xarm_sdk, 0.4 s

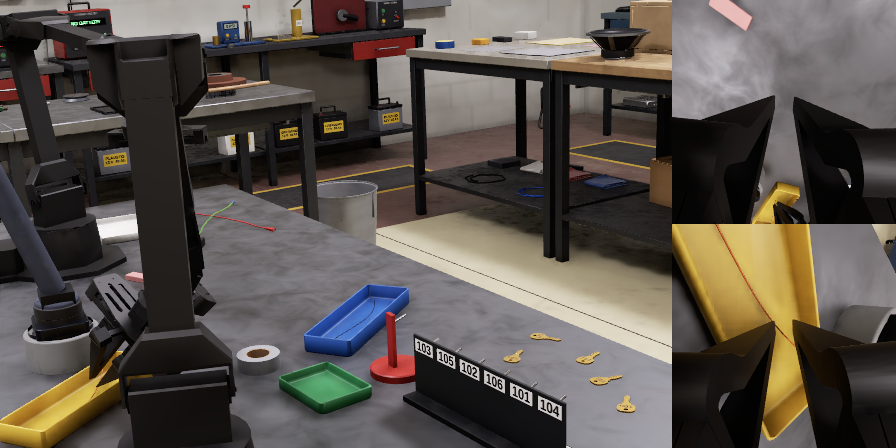R 30 -137 25, -46 45 -76, -41 65 64, 12. L 200 209 166, -1 -2 -100, 89 -46 0, 13. Camera -95 -1285 497, 35 90 -26, 92 -38 -6
right.set_servo_cartesian([30.5, -137.0, 24.8, 140.2, -6.7, -142.1])
right.set_gripper_position(157)
left.set_servo_cartesian([200.1, 209.4, 166.0, 179.9, 1.5, 62.8])
left.set_gripper_position(167)

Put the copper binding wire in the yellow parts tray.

right.set_servo_cartesian([31.3, -139.1, 27.2, 140.6, -7.0, -142.3])
right.set_gripper_position(164)
left.set_servo_cartesian([200.1, 209.3, 166.0, 179.8, 1.6, 62.8])
